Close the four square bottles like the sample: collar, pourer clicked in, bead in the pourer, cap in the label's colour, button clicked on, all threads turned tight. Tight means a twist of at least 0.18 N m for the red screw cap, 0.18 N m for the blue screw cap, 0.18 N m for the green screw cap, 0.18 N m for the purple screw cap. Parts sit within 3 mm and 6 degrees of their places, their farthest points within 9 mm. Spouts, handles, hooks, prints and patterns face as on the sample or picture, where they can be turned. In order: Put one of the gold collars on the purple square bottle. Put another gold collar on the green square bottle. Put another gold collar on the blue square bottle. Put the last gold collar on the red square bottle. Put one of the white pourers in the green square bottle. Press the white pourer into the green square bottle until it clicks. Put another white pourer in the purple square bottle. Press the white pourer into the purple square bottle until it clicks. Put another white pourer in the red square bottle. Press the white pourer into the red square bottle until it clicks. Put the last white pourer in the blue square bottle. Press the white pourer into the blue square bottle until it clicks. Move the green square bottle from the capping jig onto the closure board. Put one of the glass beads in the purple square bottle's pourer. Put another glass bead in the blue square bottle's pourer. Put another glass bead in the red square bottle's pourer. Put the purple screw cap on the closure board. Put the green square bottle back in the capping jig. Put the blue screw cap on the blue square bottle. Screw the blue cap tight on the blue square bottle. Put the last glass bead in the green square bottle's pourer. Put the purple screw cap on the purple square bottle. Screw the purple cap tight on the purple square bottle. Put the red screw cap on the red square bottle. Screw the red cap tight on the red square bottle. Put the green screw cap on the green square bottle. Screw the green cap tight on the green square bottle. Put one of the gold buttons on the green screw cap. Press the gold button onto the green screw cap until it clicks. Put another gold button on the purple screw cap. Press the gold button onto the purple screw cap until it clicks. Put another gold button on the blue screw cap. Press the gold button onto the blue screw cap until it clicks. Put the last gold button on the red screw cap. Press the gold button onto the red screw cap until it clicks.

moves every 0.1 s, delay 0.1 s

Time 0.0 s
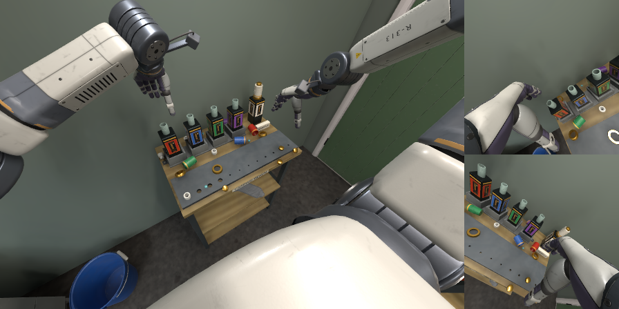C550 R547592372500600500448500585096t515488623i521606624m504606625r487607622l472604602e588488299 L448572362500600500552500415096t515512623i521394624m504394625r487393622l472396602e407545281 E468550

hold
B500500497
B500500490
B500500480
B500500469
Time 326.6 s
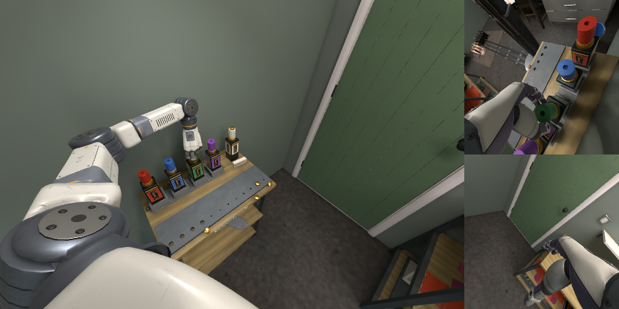C544 R645594250500600500553500585096t515488623i521606624m504606625r487607622l472604602e599490181 L451635394498593537496463593035t515479624i524428625m506429625r490457555l478458551e409576334 E532544

L497500501500541500500
L498500501501524500500
L500500501501509500500
hold
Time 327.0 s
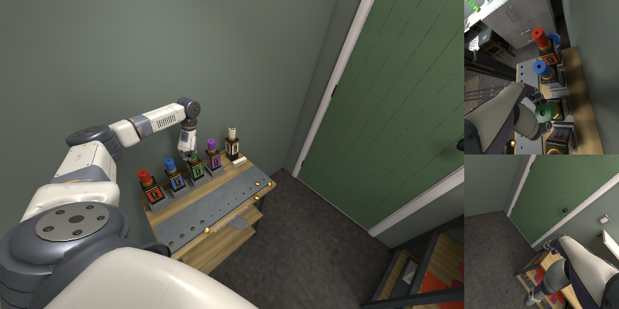C544 R645594250500600500553500585096t515488623i521606624m504606625r487607622l472604602e599490181 L451635394516593533540463584035t515479624i524428625m506429625r490457555l478458551e409574334 E532544

hold
L500500500501500500500
hold
hold
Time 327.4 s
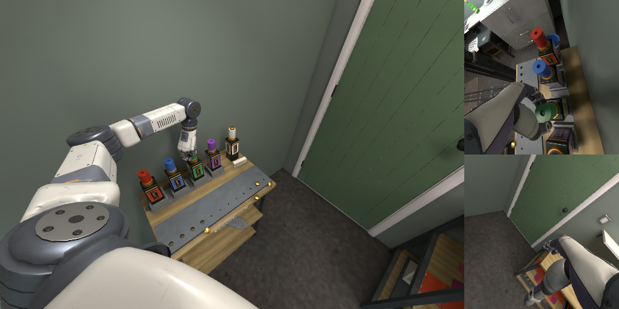C544 R645594250500600500553500585096t515488623i521606624m504606625r487607622l472604602e599490181 L451635394516593533540463584035t515479624i524428625m506429625r490457555l478458551e409574334 E532544

hold
L500500501501499500500t501485497i499509498m500507498
L500500501501497500500t501500500i500501500m500501500
L500500501501494499500t500502500i500498500m500498500
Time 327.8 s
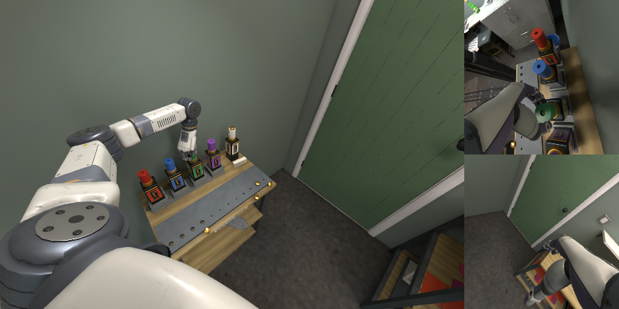C544 R645594250500600500553500585096t515488623i521606624m504606625r487607622l472604602e599490181 L451635394515593533540463584035t515479624i524428625m506429625r490457555l478458551e409574334 E532544

L501500500501489499500t501504500i500496500m500495500
L501500500501478500500t501505500i499494500m500493500r500501502l500501501
L503501500500466500500i499495500m500494500r500504503l501503503
L504500501500454500500t500502500i500498500m500497500r500501505l500501504
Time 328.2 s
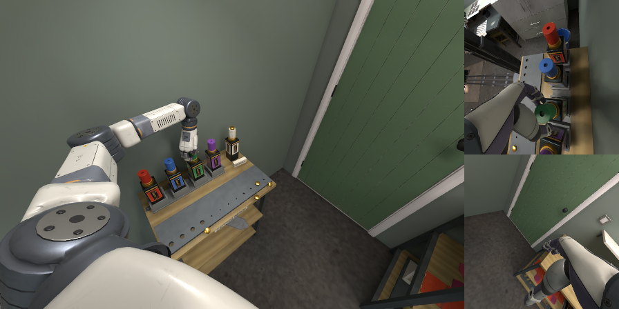C544 R645594250500600500553500585096t515488623i521606624m504606625r487607622l472604602e599490181 L451635394507593537519462591046t515484624i524423626m506423625r490458557l478459551e409575334 E532544

L504500501500446500500r500501504l500501503
L503500502500442500500t500499500i500501500r500499505l500499504
L502500502500441500500r500501505l501501504e494499496
L501500503500441500500l501501504
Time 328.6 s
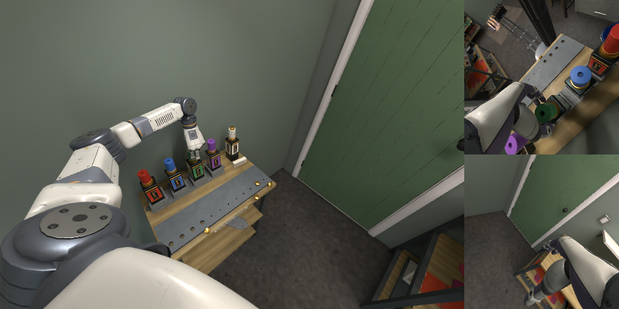C544 R645594250500600500553500585096t515488623i521606624m504606625r487607622l472604602e599490181 L451635395479593531450462578048t515485624i524422626m506422625r490459563l478460556e409576334 E532544

L501500504500441500500r500500502
L501500504500441500500r500500501
L500500504501441500500
L499499504501441500500e485492491
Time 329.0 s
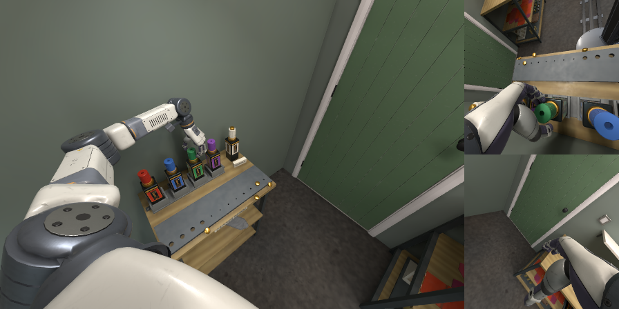C544 R645594250500600500553500585096t515488623i521606624m504606625r487607622l472604602e599490181 L451635395462592505409462514047t515484624i524422626m506422625r490460566l479461559e406576332 E532544

L498500503500440499500
L497500503500440499500
L497500502500440500500
L497500502500441500500
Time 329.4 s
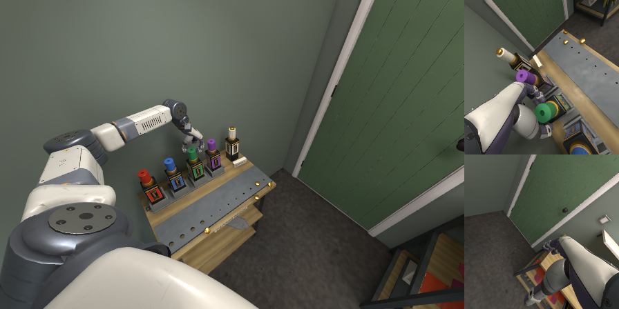C544 R645594250500600500553500585096t515488623i521606624m504606625r487607622l472604602e599490181 L450635396471593475429462441047t515484624i524422626m506422625r490460566l479461559e401573328 E532544

L497500501500440500500
L497500500500441500500
L496500499500441500500
L496500499500441500500
